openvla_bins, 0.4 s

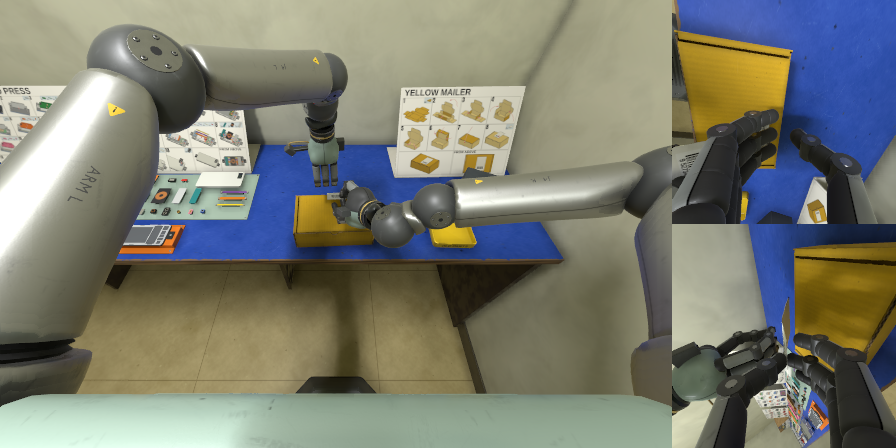R 19 -69 647, -35 -31 88, 3 94 35, 0, tips 0 -5 143, 23 20 146, 0 9 144, -23 20 146. L -31 -137 724, 1 52 85, -10 -85 52, 14, tips 0 16 145, 23 -15 146, 0 -15 146, -23 -15 147. Base. Head 0 52. Camera 642, 0 -61 -79

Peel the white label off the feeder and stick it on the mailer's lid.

128 128 128 128 128 128 0 128 128 128 128 128 128 128 128 128 128 128 128 135 126 130 127 131 139 27 128 128 128 128 128 128 128 128 128 128 128 128 128 128 128 128 128
